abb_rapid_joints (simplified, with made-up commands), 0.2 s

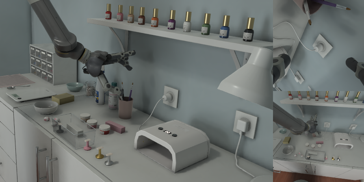R joints 23 53 -43 116 6 -40 13, 375 -635 207, 28 -82 -51, 72 -17 67, 105, tips 0 -65 176, 30 123 159, 0 63 178, -30 123 159. Torso joints 850. Camera -898 -767 543, 96 5 -29, 8 -100 6
MoveAbsJ [23.5,53.0,-43.0,115.8,5.5,-40.5,12.6], v10, fine, tool0;
g_MoveTo 105.1;
Set_thumb [0.0,-65.3,175.7];
Set_index [30.3,123.0,158.6];
Set_middle [0.0,63.1,178.2];
Set_ring [-30.3,122.7,158.8];
Set_torso [849.7];

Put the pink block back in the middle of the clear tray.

MoveAbsJ [24.3,50.0,-41.1,115.2,5.9,-29.4,14.5], v100, fine, tool0;
g_MoveTo 105.3;
Set_thumb [0.0,-65.3,175.6];
Set_index [30.3,125.4,156.2];
Set_middle [0.0,63.4,178.2];
Set_ring [-30.3,125.2,156.4];
